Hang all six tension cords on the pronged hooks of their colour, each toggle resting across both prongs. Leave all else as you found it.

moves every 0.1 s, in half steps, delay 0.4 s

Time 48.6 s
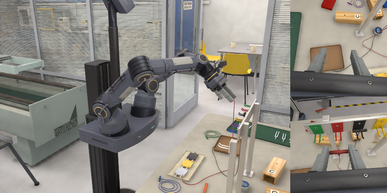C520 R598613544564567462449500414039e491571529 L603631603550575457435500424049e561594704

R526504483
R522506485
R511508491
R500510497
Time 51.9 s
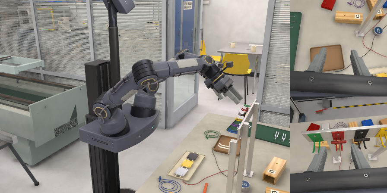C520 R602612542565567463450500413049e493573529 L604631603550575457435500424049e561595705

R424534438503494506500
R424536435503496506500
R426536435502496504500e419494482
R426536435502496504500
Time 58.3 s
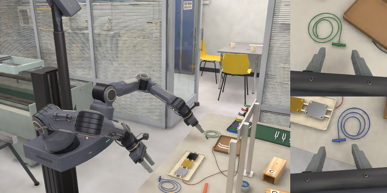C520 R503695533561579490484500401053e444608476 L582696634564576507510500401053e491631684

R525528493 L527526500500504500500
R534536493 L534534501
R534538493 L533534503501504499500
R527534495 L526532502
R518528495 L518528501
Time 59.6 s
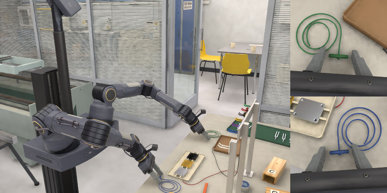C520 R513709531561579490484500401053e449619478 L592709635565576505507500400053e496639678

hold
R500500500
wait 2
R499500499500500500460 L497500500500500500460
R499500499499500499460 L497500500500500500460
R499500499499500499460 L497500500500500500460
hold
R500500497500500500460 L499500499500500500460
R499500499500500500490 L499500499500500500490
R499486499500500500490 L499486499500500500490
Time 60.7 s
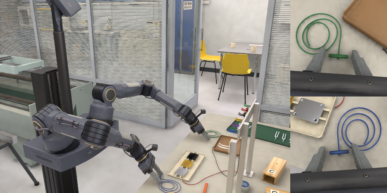C520 R513709531561579490484500401051e449619478 L592709635565576505507500400052e496639678

R497460500500500500490 L497458500500500500490e497480506
R497430500e486450495 L497426500e495462509
R497408500 L497404500e498444509
R499396499 L499396499e499436507
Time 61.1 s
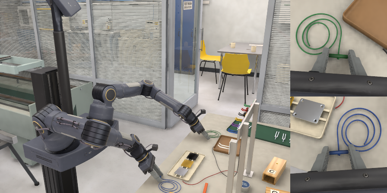C520 R513708531561579490484500401039e449618478 L593708635565576505507500400039e496639678

R497394500 L499392499
R496392496 L494390495
R494392492500502500500 L491390489500502500500e493440499
R492394485500504500500 L487392482e491446498
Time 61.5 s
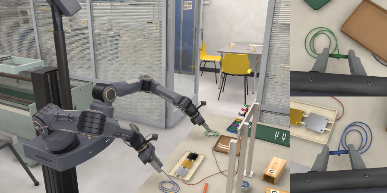C520 R513693531561579490484500401039e446608477 L593692635565576505507500400039e495631680

R489394479500506500500 L482394478500504500500e491444495
R488396472500508497500 L477398468499506499500e491442492
R486398465500508497500 L471400460499506499500e493450490
R483404460499510499500 L467406456500506500500
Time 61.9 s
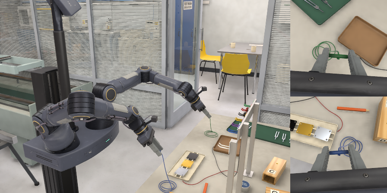C520 R512666529561579489483500401039e435587478 L591666633565576504506500400039e493614681

R480402454499512499500 L464408451501508499500
R478404450498514496500e434462501 L462412446500508497500
R477406449498514496500e438468503 L459414444499508499500
R478408447499514499500e439468507 L459414444499510499500
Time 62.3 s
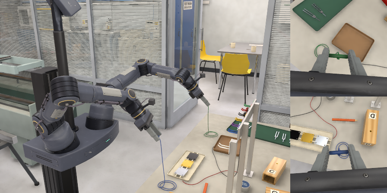C520 R510647523561578486478500402039e425577478 L587647626565576501502500400039e491605680

R477410449499514499500e444470511 L461416445500510497500
R476406446498516496500e444474514 L458414442500508497500
R475408447498514496500 L458416445500508497500
R475406447497514497500 L459414444499508499500
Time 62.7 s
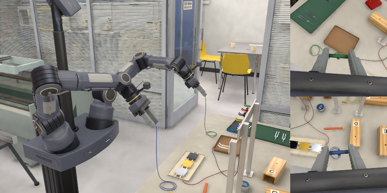C520 R506626513561577479468499405039e410567479 L578628614566575497496500400039e489594676

R475406447499514499500 L459412444500508500500
R476406446499516499500 L459412444501510499500e504466463
R476406446498514496500 L457414444500510497500
R477406449498514496500 L458414445499508499500
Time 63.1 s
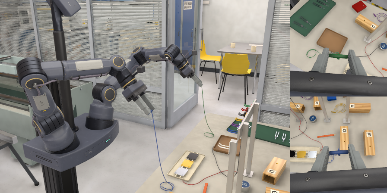C520 R501603500560575471457499410039e395560483 L569608600567574492488499401039e488582669

R474408449497514497500e495496509 L460416447500508497500
R474408449497514497500 L459416444500510497500
R475408447497516497500 L459416444500510497500
R477410451498516496500 L458416445499508499500
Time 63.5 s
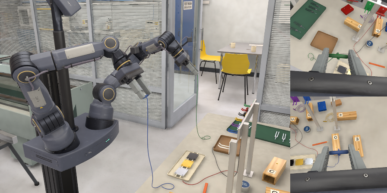C520 R496583488558573464448500415039e389556487 L560589588567573487481500402039e488574661

R478414453500514497500 L460416447499508499500
R480424457499512499500 L460416447500508497500
R483444468499508499500 L461420448500508497500
R489466482499506499500 L466430455500508497500
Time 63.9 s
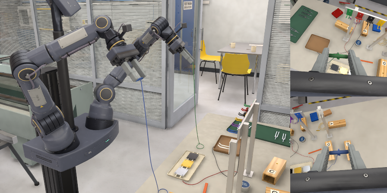C520 R492565478555572458440500420039e389556488 L553573577567572483475500403039e487568652

R494484492 L472446466
L482468481
R499498501499500499500 L493486493499502499500
hold
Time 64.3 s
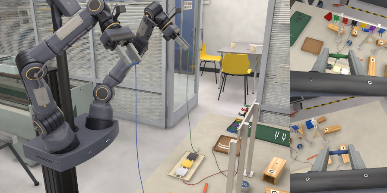C520 R488551470553571454434500425039e394556490 L545555565567571478469500405039e487562638

hold
hold
hold
hold
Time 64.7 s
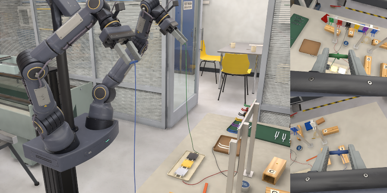C520 R488550469552571453433500426039e395555490 L542549561567571477467500405039e486560631

R496498504
hold
hold
hold
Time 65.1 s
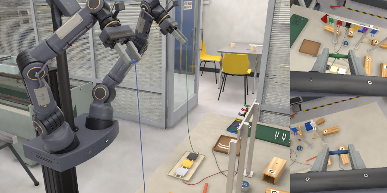C520 R488550469553571453433500426039e395555490 L542549562567570477467500405039e486560631

hold
hold
hold
hold
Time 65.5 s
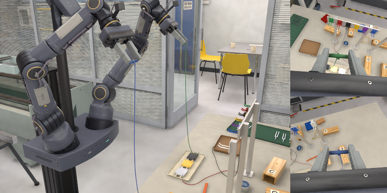C520 R488549470553571453433500426039e395555490 L542549562567570477467500405039e486560631

hold
hold
hold
hold
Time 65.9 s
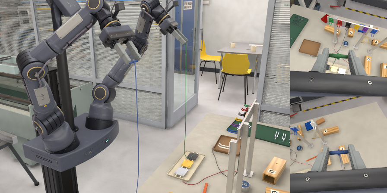C520 R488549470553571453433500426039e395555490 L542549562567570477467500405039e486560631

hold
hold
hold
hold
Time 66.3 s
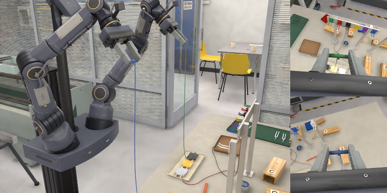C520 R488550470553571453433500426039e395555490 L542549562567570477467500405039e486560631

hold
hold
hold
hold
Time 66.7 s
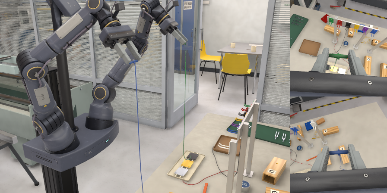C520 R488550470553571453433500426039e395555490 L542549562567570477467500405039e486560631

hold
hold
hold
hold
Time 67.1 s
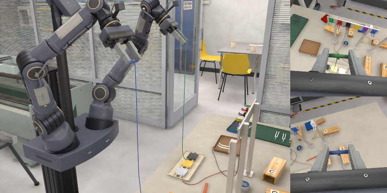C520 R488550470553571453433500426039e395555490 L542549562567570477467500405039e486560631

hold
B506503500
B518509500
B531515500
